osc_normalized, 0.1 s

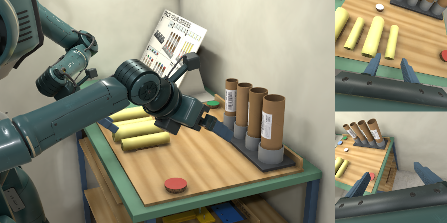R 474 -328 262, 64 44 -64, 57 -82 1, 110. L 313 94 97, 70 12 -70, 18 -98 2, 51. Base. Camera 265 -1173 656, 15 91 -38, 98 -17 -3

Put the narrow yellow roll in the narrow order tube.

[0.000, 0.000, 0.000, 0.000, 0.000, 0.000, -1.00, 0.005, 0.001, -0.018, 0.000, 0.000, 0.000, 0.08, 0.000, 0.000, 0.000]
